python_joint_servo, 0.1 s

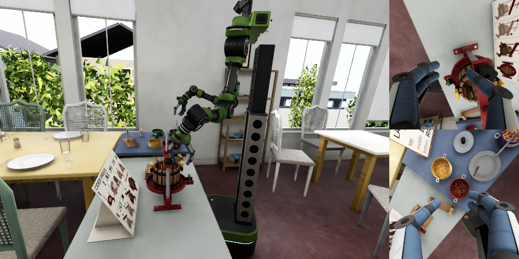R joints -7 -9 118 33 -66 120, 506 -117 1068, 35 2 -94, -48 -85 -20, 51, tips 0 -35 145, 12 34 147, -12 34 147. L joints 71 12 87 37 -86 111, 299 653 996, -2 0 -100, 100 0 -2, 50, tips 0 31 144, 12 -35 146, -12 -36 147. Torso joints 819. Base. Camera 121 1483 1386, 14 -95 -27, -99 -16 5
right.servo_j([-0.122, -0.152, 2.060, 0.571, -1.146, 2.096])
right.gripper.move(0.051)
right.move_thumb(0.000, -0.035, 0.145)
right.move_index(0.012, 0.034, 0.147)
right.move_middle(-0.012, 0.034, 0.147)
left.servo_j([1.233, 0.210, 1.524, 0.641, -1.493, 1.934])
left.gripper.move(0.050)
left.move_thumb(0.000, 0.031, 0.144)
left.move_index(0.012, -0.035, 0.146)
left.move_middle(-0.012, -0.036, 0.147)
torso.move(0.819)
base.move(0.000, 0.000, 0.000)

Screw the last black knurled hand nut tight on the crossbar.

right.servo_j([-0.121, -0.150, 2.057, 0.572, -1.146, 2.094])
right.move_thumb(0.000, -0.035, 0.146)
left.servo_j([1.211, 0.278, 1.432, 0.634, -1.455, 1.941])
left.gripper.move(0.054)
left.move_thumb(0.000, 0.036, 0.145)
left.move_middle(-0.012, -0.035, 0.146)
